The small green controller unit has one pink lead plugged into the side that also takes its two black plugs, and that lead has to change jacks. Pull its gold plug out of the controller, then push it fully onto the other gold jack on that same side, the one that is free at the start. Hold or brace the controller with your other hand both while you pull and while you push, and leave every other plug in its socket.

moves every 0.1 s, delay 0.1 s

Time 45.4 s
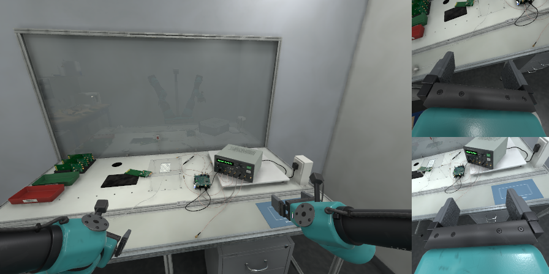C521 R565600365488529595599498513094 L427610347491542590592537491094

hold
R499500502500500499500 L501500502
R498499505501499498500 L502500505500500499495
R497499511501497496500 L504501511500500497500
R495499516502495493500 L507502517499500496493
R492498523503494490500 L511503524499499495500
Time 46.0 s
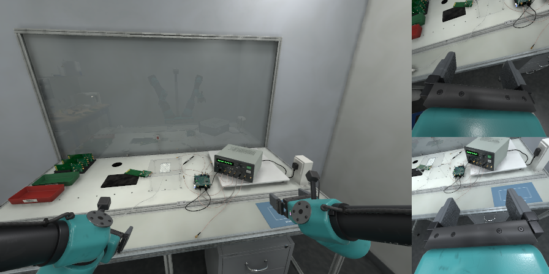C521 R564600368487529595599493516094 L428610350493543590593535491085

R490498528504493488500 L513504529499499494493
R489498532504492487500 L515505533499499494500
R487498534505491486500 L516506535500499493493
R486499536506490485500 L517507537500499493500
R485500537506491486500 L518508537499499493493
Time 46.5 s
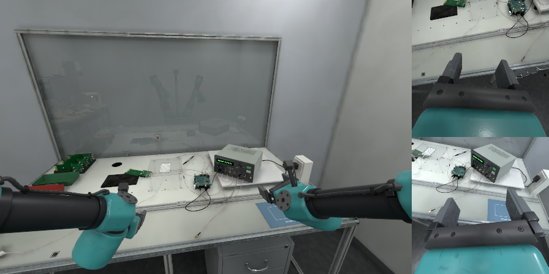C521 R558599385479526594590468529094 L437613367496545589597523492068

R484501538506491486500 L519509537499499493500
R483502538506490486500 L518510537500499493493
R483502538506491486500 L518511537500499493500
R482503537507491487500 L519511537500499493493
R481504538507490487500 L519512537500498493500
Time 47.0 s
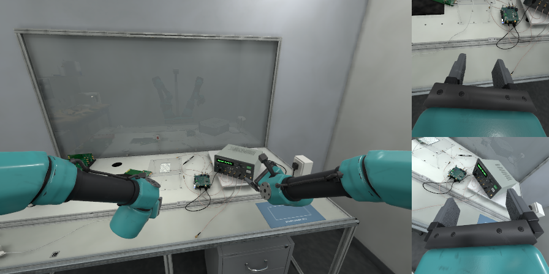C521 R550600407469523592572442538094 L447618388500547588599510495049

R481505538507491488500 L519513536500498494493
R480506538507491488500 L519514537501499494500
R479507539507491488500 L519515537501499493493
R479508537507491488500 L518515535500498493500
R477509538507491488500 L518516536501498494492
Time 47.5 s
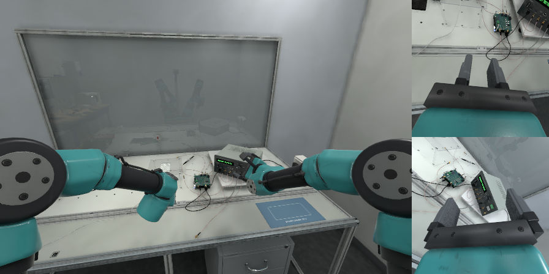C521 R539603428458520588548422541094 L458626408503547588600497498033

R477510538508491489500 L519516536501498494500
R477512538508491489500 L519516536501498494497
R477514537507491489500 L518517536502498494500
R476515537507491490500 L517518536502498494500
R476517538507491490500 L517518536502498494500
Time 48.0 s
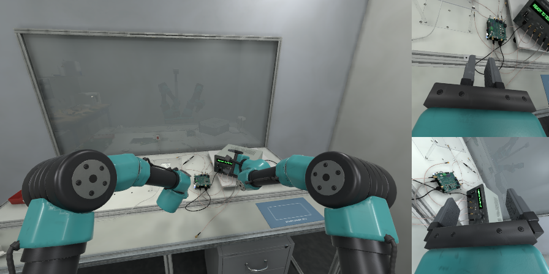C521 R527609449447520583523409536094 L468635428505545589599486502021

R476518537507492490500 L517518536502498494500
R476521536506492490500 L517519536503498495500
R476523536506493490500 L515519536503498495500
R477526536506494491500 L515519536503498495500
R477526534505494491500 L513517534504497495500
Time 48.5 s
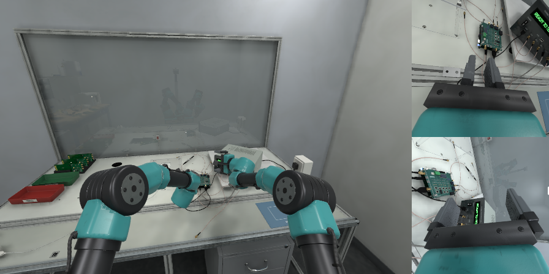C521 R513621469439522576499404527094 L478645448506541591597475505021

R479530533504495491500 L512517534505497495500
R481531530503497492500 L510515533505497495500
R487529525502500494500 L507513528504497496500
R492526521501502495500 L505510523504498497500
R495520515500503496500 L503507517504499498500
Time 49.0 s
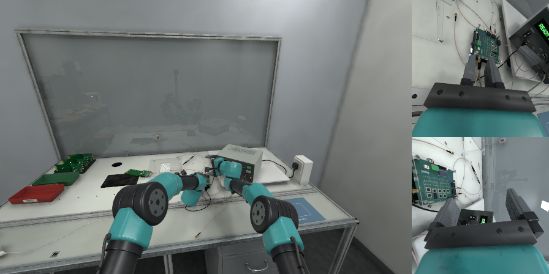C521 R504637485439527574483404521094 L484654465504534594594466508021

R497514510500503498500 L502505512503499498500
R499506505 L501502506
hold
hold
L500500500
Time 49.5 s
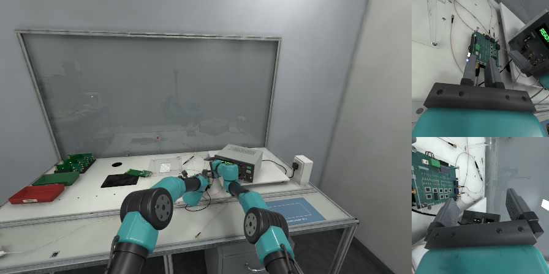C521 R503642489442529576481404522094 L485655469504530595593464508021

hold
R501502500 L500501502
R501505501 L501503504
R502509502 L501506505
R503513501 L501508507
R503514501 L502508508500499500500
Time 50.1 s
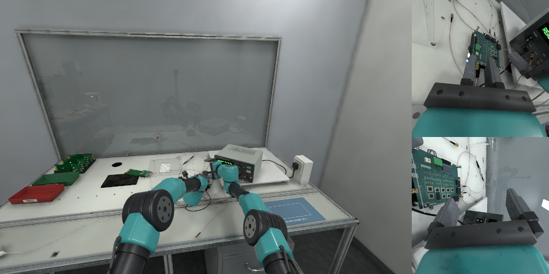C521 R504645489442529576481404522094 L485657471504530595593464508021

R502514501 L502509507
R501514501 L502509505
R501511501 L502507504
R500509500 L503506503
R500508500 L502504502
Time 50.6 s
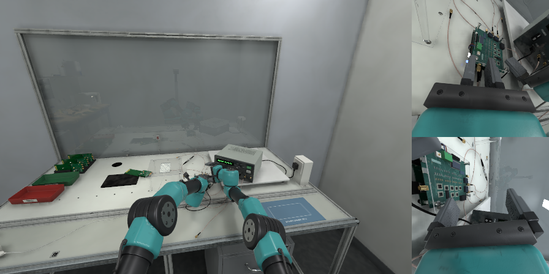C521 R505651490442529576481404522094 L486662474503530595593464509021

R499507500 L501502501
R499507500 L501502501
R499507500
hold
R499507500
hold
L500501500500500500479
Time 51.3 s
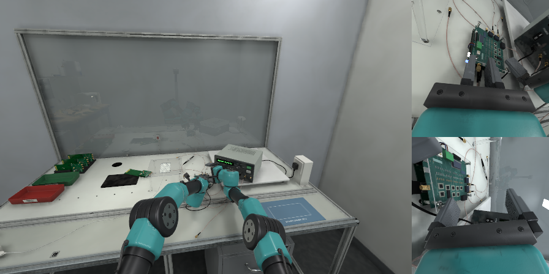C521 R505652490442529576481404522093 L487662475503530595593464509021

R499508500
R499509500
R499510500
R499510500
R499511500
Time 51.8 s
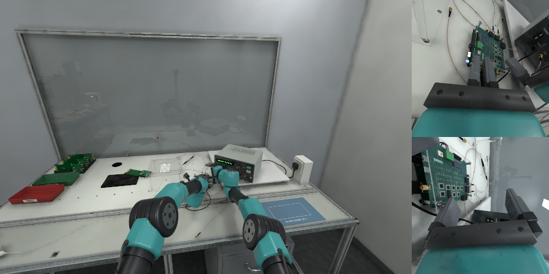C521 R505652490442528576481404522092 L487663475503530595593464509007

hold
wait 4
L500500499
L500500497
L501501496
L501500497
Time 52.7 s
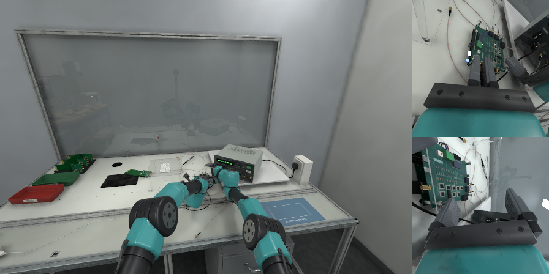C521 R505652490442528576481404521092 L487663474503530595593464509007

L500500498
L499500498
hold
L500500500
hold
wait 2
